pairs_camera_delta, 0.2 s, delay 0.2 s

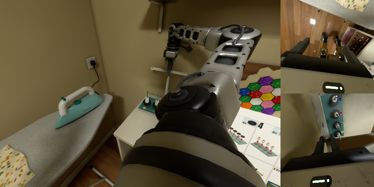R 178 -141 638, 1 81 58, -44 52 -73, 21. L -334 240 51, 0 81 58, 41 -53 74, 110. Base. Head -66 35. Camera 535, 0 -81 -58

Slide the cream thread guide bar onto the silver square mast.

R: position x=+1 y=+3 z=+2 grip=-21 | base forward=+0 left=+0 turn_left=+0.0 | head pan=+0.1 tilt=+0.0
